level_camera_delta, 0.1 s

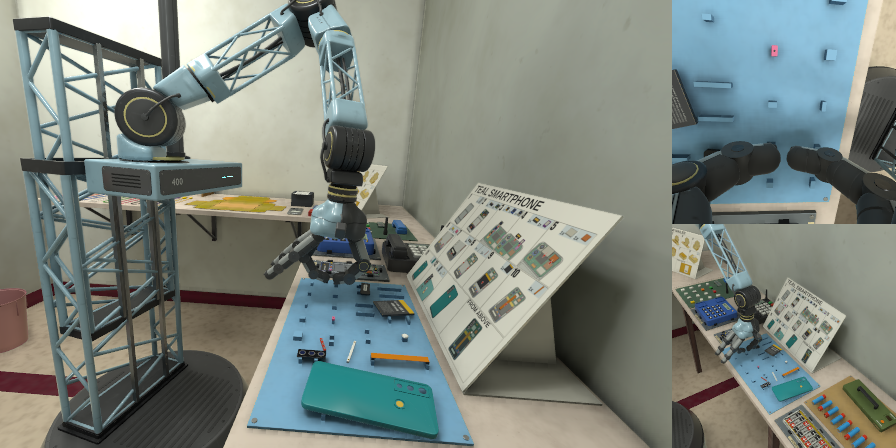R 5 269 624, -7 100 1, -100 -7 3, 5, tips 0 -16 158, 30 125 157, 0 13 160, -30 124 157. Camera 314, 1 22 97, 100 -6 0

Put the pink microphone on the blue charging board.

R504500447499501498499t500500500i500500500m500500500r500500500
